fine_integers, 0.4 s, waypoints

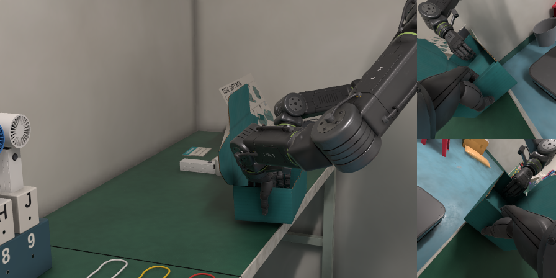R 409 -109 840, -1 -4 -100, 1 100 -4, 1, tips 14 45 103, 18 58 104, 3 60 103, -10 60 101, -23 63 92. L 417 117 844, 1 0 -100, 2 100 0, 3, tips 13 -29 103, 17 -44 103, 4 -45 104, -11 -45 101, -23 -46 92. Base. Camera 114 1540 1369, 29 -93 -24, -96 -29 -1
40882,-10874,84011,-209,-31331,552,149,1364,4482,10309,1790,5800,10431,325,5983,10349,-1022,6033,10136,-2258,6329,9195,41666,11661,84376,281,31335,54,256,1272,-2950,10327,1696,-4435,10308,398,-4496,10351,-1051,-4541,10131,-2289,-4553,9156,0,0,0

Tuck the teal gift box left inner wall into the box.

40880,-10483,84111,-251,-31337,232,0,1979,8082,7575,1677,4720,10126,331,5823,10297,-1020,6007,10130,-2240,6352,9194,41614,11196,84316,296,31353,12,41,1569,-5125,9431,1689,-4207,10208,398,-4396,10251,-1051,-4468,10130,-2295,-4538,9155,3180,-5277,1976
